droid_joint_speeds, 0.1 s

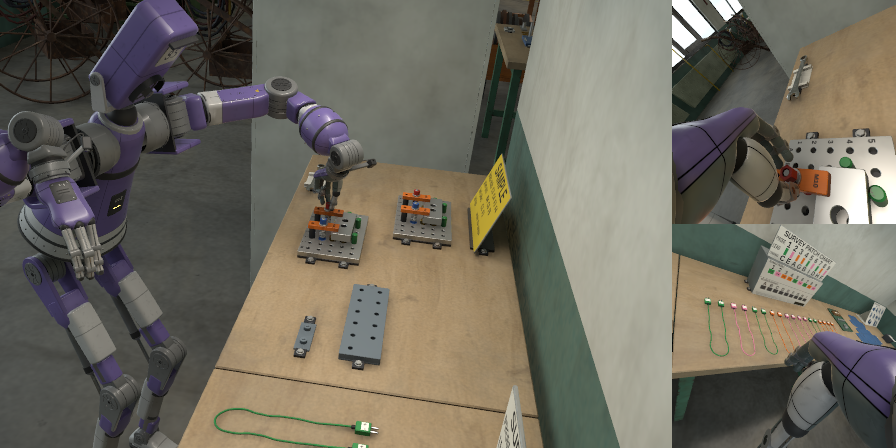R joints 137 93 -70 124 -98 101 -132, 375 -406 318, 0 0 -100, 92 -38 0, 96, tips 15 -12 123, 21 106 124, 4 106 125, -13 107 122. L joints 129 58 -117 86 92 -111 170, 435 424 91, 0 0 -100, 82 -57 0, 26, tips 15 -26 125, 24 -67 125, 6 -67 126, -10 -40 66. Torso joints 428. Base. Camera 1193 -1091 954, -38 79 -48, 88 47 7

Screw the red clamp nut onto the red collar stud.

[0.00, 0.00, 0.00, 0.00, 0.00, 0.00, 0.00, 0.00, 0.000, 0.000, 0.000, 0.000, 0.000, 0.000, 0.000, 0.000, 0.000, 0.000, 0.000, 0.000, 0.00, 0.00, 0.00, 0.00, 0.00, 0.00, 0.00, 0.85, 0.000, -0.020, 0.000, 0.000, 0.015, 0.005, 0.000, 0.020, 0.000, 0.000, 0.000, 0.000, 0.000, 0.000, 0.000, 0.00]
